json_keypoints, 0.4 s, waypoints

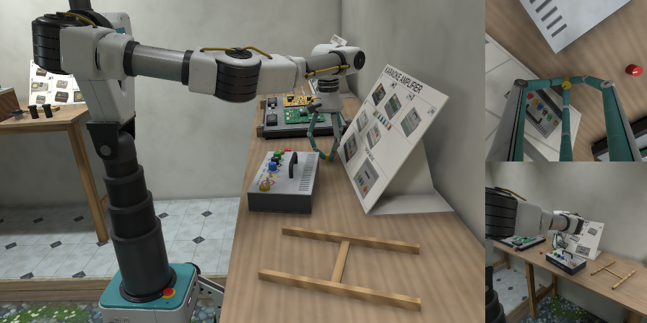R 627 92 19, 0 0 -100, -34 94 0, 15, tips 0 -13 197, 12 7 198, -12 7 199. Base. Camera 550 -999 471, -16 91 -38, 99 13 -9
{"arm": {"points": [626.8, 92.5, 138.6, 633.0, 76.1, 18.6, 621.3, 108.6, 18.5], "thumb": [0.0, -13.3, 197.4], "index": [12.0, 7.2, 198.5], "middle": [-12.1, 6.5, 198.5]}, "base": [0.0, 0.0, 0.000]}

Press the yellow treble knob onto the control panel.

{"arm": {"points": [609.1, 68.4, 218.3, 614.7, 52.6, 98.3, 604.2, 84.1, 98.3], "thumb": [0.0, 3.8, 191.0], "index": [-15.0, -8.8, 185.5], "middle": [14.4, -8.0, 186.0]}, "base": [0.0, -0.1, 0.000]}
